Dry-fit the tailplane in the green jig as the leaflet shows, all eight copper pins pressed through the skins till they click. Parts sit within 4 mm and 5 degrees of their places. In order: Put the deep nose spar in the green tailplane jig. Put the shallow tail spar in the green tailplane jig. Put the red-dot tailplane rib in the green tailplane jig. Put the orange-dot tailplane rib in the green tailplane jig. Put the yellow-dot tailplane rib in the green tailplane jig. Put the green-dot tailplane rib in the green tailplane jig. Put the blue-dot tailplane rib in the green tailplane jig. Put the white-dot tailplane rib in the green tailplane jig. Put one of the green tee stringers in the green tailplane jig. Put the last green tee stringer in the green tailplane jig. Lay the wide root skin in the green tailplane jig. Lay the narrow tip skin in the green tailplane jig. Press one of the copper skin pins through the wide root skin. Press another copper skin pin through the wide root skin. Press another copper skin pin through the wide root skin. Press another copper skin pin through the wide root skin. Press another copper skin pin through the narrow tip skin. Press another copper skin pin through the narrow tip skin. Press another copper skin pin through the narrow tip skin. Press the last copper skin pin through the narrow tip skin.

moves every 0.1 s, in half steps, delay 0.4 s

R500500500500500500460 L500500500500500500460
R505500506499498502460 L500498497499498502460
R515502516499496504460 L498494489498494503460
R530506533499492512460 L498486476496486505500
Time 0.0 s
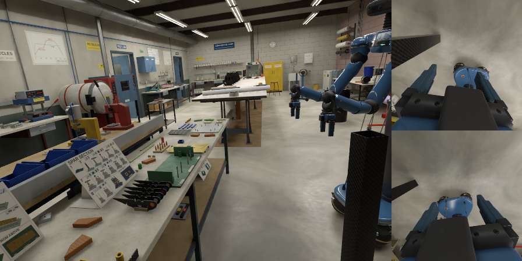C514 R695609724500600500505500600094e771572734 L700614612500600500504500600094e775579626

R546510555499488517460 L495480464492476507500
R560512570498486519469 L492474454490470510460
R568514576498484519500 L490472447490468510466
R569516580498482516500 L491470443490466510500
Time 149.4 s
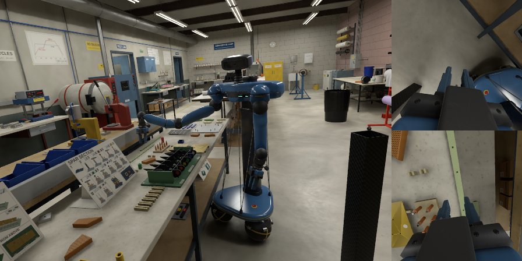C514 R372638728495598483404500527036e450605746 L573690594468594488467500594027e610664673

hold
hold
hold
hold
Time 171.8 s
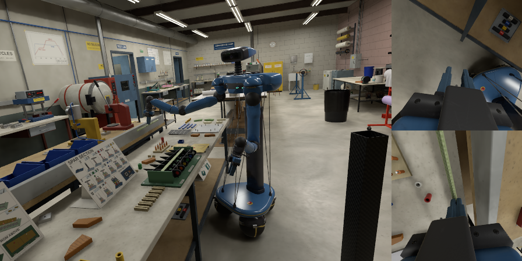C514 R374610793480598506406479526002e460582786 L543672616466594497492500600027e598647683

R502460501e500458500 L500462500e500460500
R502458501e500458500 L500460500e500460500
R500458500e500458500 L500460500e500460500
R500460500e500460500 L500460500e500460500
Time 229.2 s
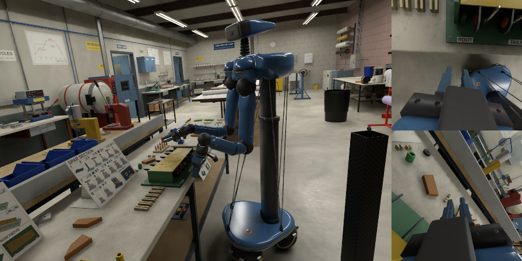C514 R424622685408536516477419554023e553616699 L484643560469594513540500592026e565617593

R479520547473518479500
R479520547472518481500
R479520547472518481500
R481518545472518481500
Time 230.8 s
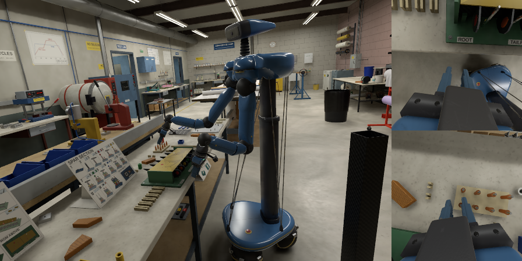C514 R406639723451587501497497600024e514600710 L484643560469594513540500592026e565617593

hold
hold
R501512498
R503524500
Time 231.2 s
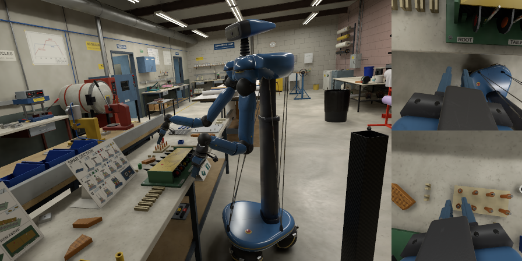C514 R406640724453588499499500600024e512598712 L484643560469594513540500592026e565617593

R504536501
R503542502
R502540501
R500530500
R500520500
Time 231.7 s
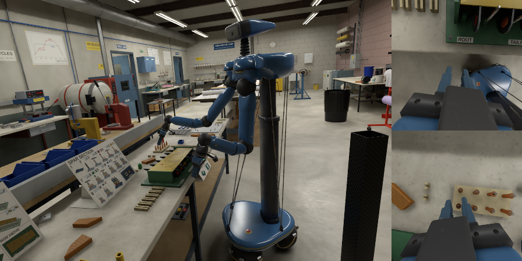C514 R406642724453588499498500600024e512598712 L484643560469594513540500592026e565617593

R501510498
R501504498
hold
R500500500
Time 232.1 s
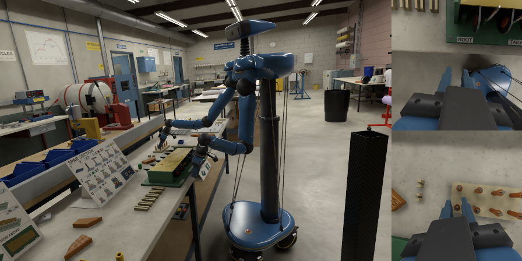C514 R406651724453588499499500600024e513599712 L484643560469594513540500592026e565617593

hold
hold
R500498500500500500475
hold
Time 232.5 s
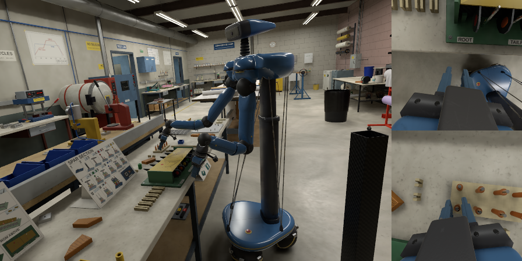C514 R406652724453588499498500600024e513599712 L484643560469594513540500592026e565617593

hold
hold
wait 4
R500496500
R502492501
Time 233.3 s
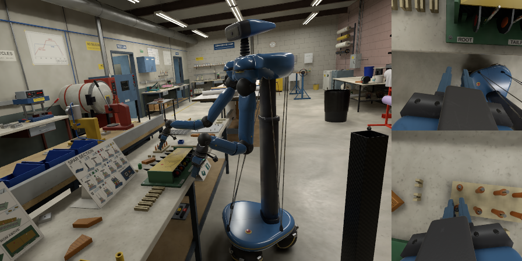C514 R406652724453588499498500600013e513599712 L484643560469594513540500592026e565617593

R502478501
R500458500
R502442491
R504436478
R511444456
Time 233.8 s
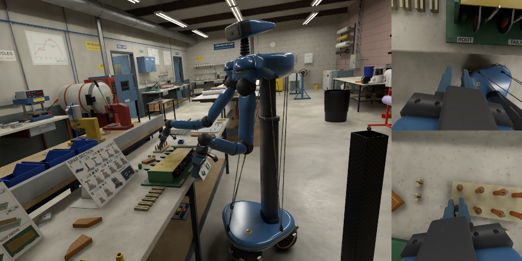C514 R406652724453588499498500600012e513599712 L484643560469594513540500592026e565617593

R517458428
R521476406
R521484396
R524488393
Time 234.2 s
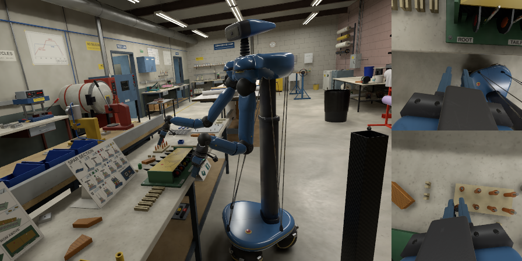C514 R407642723453588499498500600012e513599711 L484643560469594513540500592026e565617593

R525490391
R524490393
R524490390500500500500
R525490391
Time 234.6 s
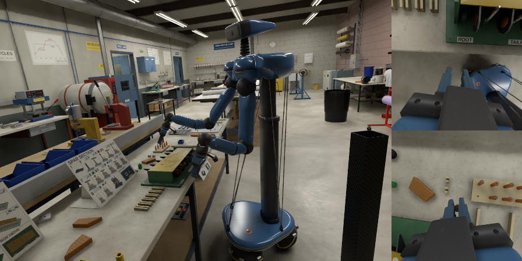C514 R411634703453588499499500600012e516602704 L484643560469594513540500592026e565617593

R524488393
R524488393
R525488391
R524488393
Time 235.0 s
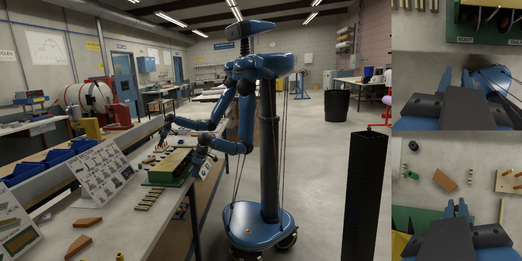C514 R416632679453588500499500600012e519603694 L484643560469594513540500592026e565617593

R522488391
R524490390
R525488391
R524488393
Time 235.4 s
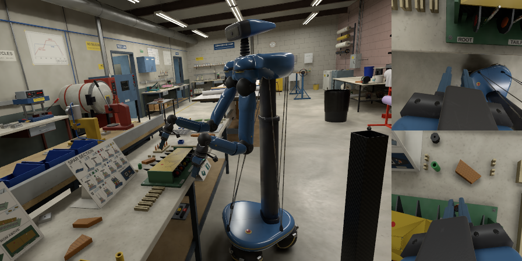C514 R422629655453588500499500600012e520602684 L484643560469594513540500592026e565617593

R525488391
R524488393
R524488393
R523492400
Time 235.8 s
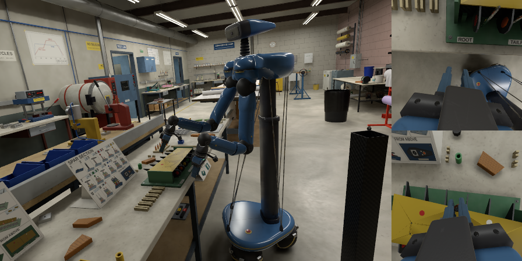C514 R427627631453588500499500600012e519597673 L484643560469594513540500592026e565617593

R521502413
R514514438
R508526463
R504530485
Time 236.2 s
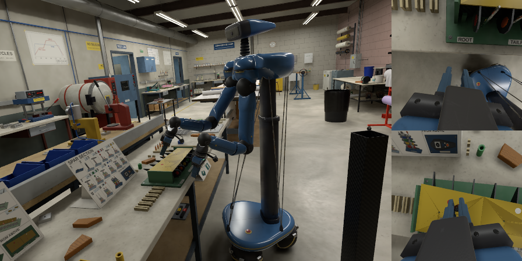C514 R432624607453588500499500600012e518589660 L484643560469594513540500592026e565617593

R502526497
R502516501
hold
hold
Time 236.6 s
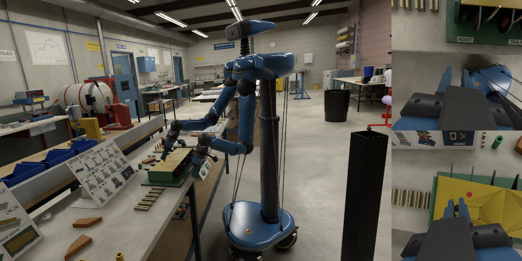C514 R435627593453588500499500600012e517582651 L484643560469594514540500592026e565617593

hold
R499500502
hold
hold
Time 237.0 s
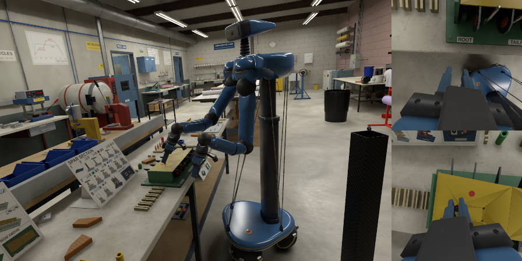C514 R435631592453588499499500600012e518582651 L484643560469594513540500592026e565617593

hold
R502502501499500502500
R503506502497500500500
R503514502496500499500
R502524501
R502536501
